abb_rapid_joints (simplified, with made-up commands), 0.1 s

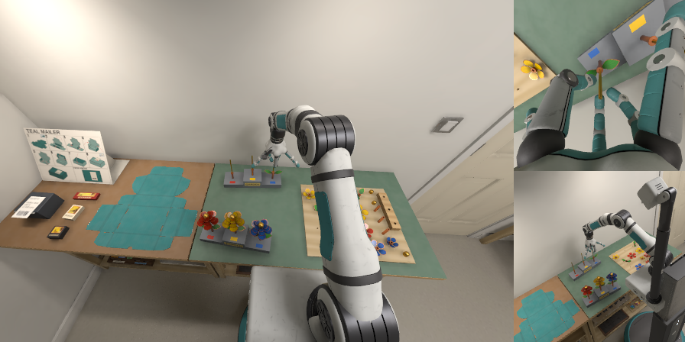R joints -13 49 75 0 55 9, 695 146 170, 0 0 -100, 100 7 0, 25, tips 0 -21 146, 109 -35 132, 12 17 146, -12 17 147, -112 -36 129. Torso joints 802. Base. Camera 21 193 894, 64 4 -76, 7 -100 0
MoveAbsJ [-12.9,49.4,75.1,-0.1,55.4,8.6], v10, fine, tool0;
g_MoveTo 25.3;
Set_thumb [0.0,-20.7,146.4];
Set_index [109.4,-35.4,132.4];
Set_middle [12.0,16.9,146.4];
Set_ring [-11.9,16.8,146.7];
Set_little [-112.3,-36.4,129.3];
Set_torso [802.2];
Set_base [0.0,0.0,0.0];

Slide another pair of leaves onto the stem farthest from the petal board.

MoveAbsJ [-12.4,44.7,76.4,-0.1,58.8,9.7], v300, fine, tool0;
g_MoveTo 25.5;
Set_thumb [0.0,-20.8,146.4];
Set_index [111.4,-36.4,130.4];
Set_middle [12.1,16.9,146.4];
Set_ring [-11.9,17.0,146.7];
Set_little [-112.3,-36.5,129.2];
